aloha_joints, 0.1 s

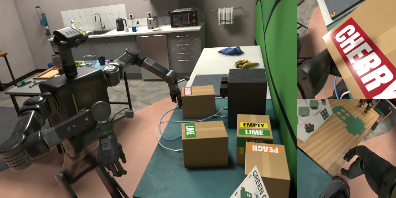R joints 88 41 -75 105 69 -104 117, 484 -175 255, -2 34 -94, 56 -78 -30, 32, tips 15 23 124, 24 71 125, 7 70 125, -10 40 66, -21 39 59. L joints 80 116 -108 105 -108 61 -61, 175 627 61, 33 -31 -89, 43 -79 43, 8, tips 12 -36 123, 23 -60 125, 8 -59 125, -10 -43 56, -22 -42 51. Torso joints 371. Base. Camera 1105 -634 857, -63 65 -42, 75 64 -13
[1.404, 2.026, -1.887, 1.837, -1.883, 1.069, -1.066, 0.09, 0.012, -0.036, 0.123, 0.023, -0.060, 0.125, 0.008, -0.059, 0.125, -0.010, -0.043, 0.056, -0.022, -0.042, 0.051, 1.528, 0.720, -1.307, 1.830, 1.205, -1.818, 2.051, 0.34, 0.015, 0.023, 0.124, 0.024, 0.071, 0.125, 0.007, 0.070, 0.125, -0.010, 0.040, 0.066, -0.021, 0.039, 0.059, 0.371, 0.000, 0.000, 0.000]

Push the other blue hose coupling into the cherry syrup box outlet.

[1.404, 2.027, -1.883, 1.843, -1.885, 1.061, -1.072, 0.00, 0.019, -0.069, 0.107, 0.020, -0.043, 0.118, 0.005, -0.043, 0.117, -0.010, -0.043, 0.055, -0.022, -0.042, 0.051, 1.528, 0.723, -1.306, 1.832, 1.205, -1.817, 2.050, 0.33, 0.015, 0.023, 0.124, 0.023, 0.071, 0.126, 0.007, 0.070, 0.125, -0.010, 0.041, 0.066, -0.021, 0.039, 0.060, 0.371, 0.000, 0.000, 0.000]
